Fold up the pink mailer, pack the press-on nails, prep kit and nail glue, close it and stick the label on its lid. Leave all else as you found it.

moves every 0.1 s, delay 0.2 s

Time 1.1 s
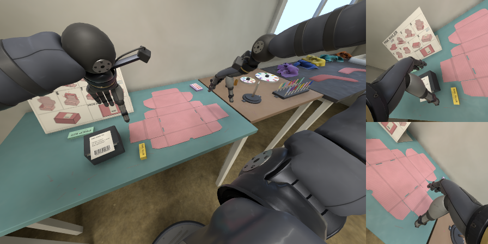C544 R542571368500600500437500578096t515488623i521606624m504606625r487607622l472604602e594494285 L448562328500600500563500422096t515512623i521394624m504394625r487393622l472396602e404526254 E461543

hold
R500498500 L500498500
R500495500e500495500 L500495500e500495500
R500490500e500490500 L500491500e500490500
R500486499e500485500 L500486499e500486500
R500483499e500482500 L500482499e500482500
R500478500e500480500 L500478500e500479500
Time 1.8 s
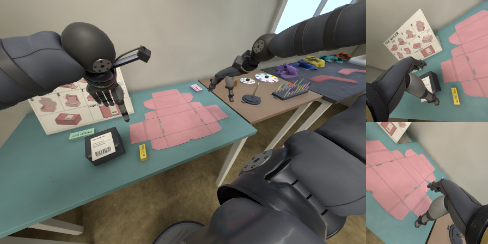C544 R542571368500600500437500578096t515488623i521606624m504606625r487607622l472604602e594495285 L448562328500600500563500422096t515512623i521394624m504394625r487393622l472396602e405527254 E461543

R500475500e500479499 L500475500e501478500
R500476500e500479499 L500476500e501478500
R500477500e500479499 L500477500e500479500
R500479500e500479500 L500479500e500479500
R500480500e500479500 L500480500e500479500
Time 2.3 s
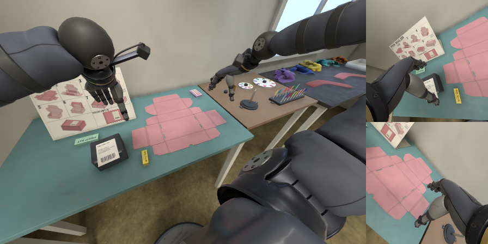C544 R542569368500600500437500578096t515488623i521606624m504606625r487607622l472604602e594495284 L448560328500600500563500422096t515512623i521394624m504394625r487393622l472396602e405527254 E461543

R499480499e500480500 L500480499e500480500
R499480499e500480500 L500480499e500481500
R500479500e500480500 L500480500e500480500
R500480500e500480500 L499480500e500480500
R500481500e500480501 L500481500e500481500
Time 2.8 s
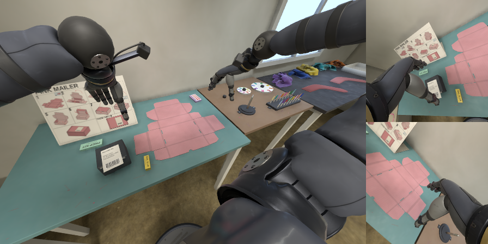C544 R542569367500600500437500578096t515488623i521606624m504606625r487607622l472604602e594495284 L448560328500600500563500422096t515512623i521394624m504394625r487393622l472396602e405527254 E461543

R500480500e500480500 L500480500e500480500
R500481500e500480500 L500481500e500480500
R500480500e500480500 L500480500e500480500
R500481499e500480500 L500480499e500480500
R500480500e500480500 L500480499e500480500
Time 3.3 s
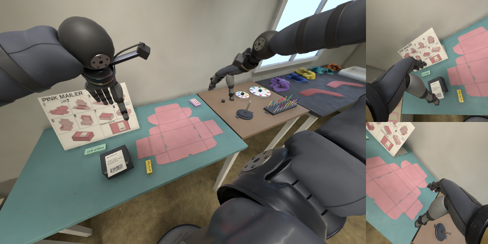C544 R542569368500600500437500578096t515488623i521606624m504606625r487607622l472604602e594495284 L448560328500600500563500422096t515512623i521394624m504394625r487393622l472396602e405527254 E461543

R500480500e500480500 L500480500e500480500
R500480500e500480500 L500480500e500480500
R500480499e500480500 L500480500e500480500
R500479500e500480500 L500480500e500480500
R500480500e500480500 L500481500e500481500
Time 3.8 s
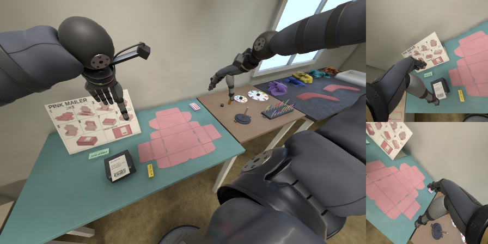C544 R542569368500600500437500578096t515488623i521606624m504606625r487607622l472604602e594495284 L448560328500600500563500422096t515512623i521394624m504394625r487393622l472396602e405527254 E461543

R500481500e500481501 L500481500e500481500
R500481499e500481500 L500481500e500481500
R500482500e500481501 L500482499e499481500
R500486500e500481502 L500485499e498483500
R499491499e500486502 L499490500e499487500
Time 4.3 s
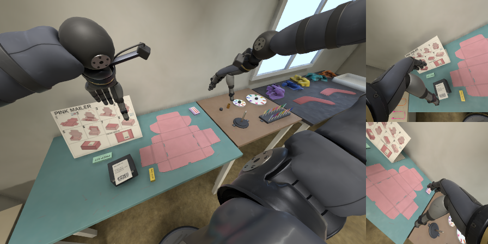C544 R542569368500600500437500578096t515488623i521606624m504606625r487607622l472604602e594494284 L448561328500600500563500422096t515512623i521394624m504394625r487393622l472396602e405526254 E461543

R499495499e500493501
L500499500
hold
hold
hold
R500499500 B498500496
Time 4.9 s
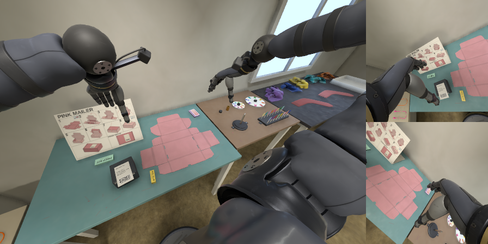C544 R542571367500600500437500578096t515488623i521606624m504606625r487607622l472604602e594494285 L448562328500600500563500422096t515512623i521394624m504394625r487393622l472396602e404526254 E461543

B493500486
B486500473
R504499498 B478501460
R506498497 L505497497 B472501448
L506497497 B467502440
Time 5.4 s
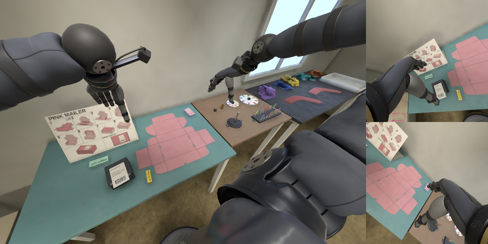C544 R543571367500600500437501578096t515488623i521606624m504606625r487607622l472604602e593494286 L448563328501600500563499422096t515512623i521394624m504394625r487393622l472396602e404526252 E461543

R503499497 B464502433
B462503429
B461503427
B461503429
L500499499 B462502433
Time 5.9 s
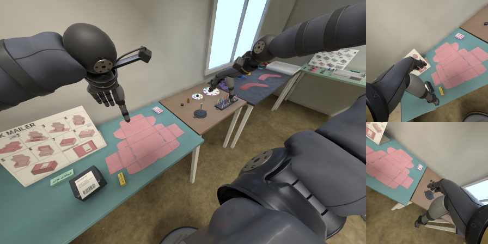C544 R543571367500600500437500578096t515488623i521606624m504606625r487607622l472604602e591494288 L448562328500600500563500422096t515512623i521394624m504394625r487393622l472396602e402526252 E461543

B465502438
B470502444
B476501454
L496501501 B482501467
R495500502 B488501479
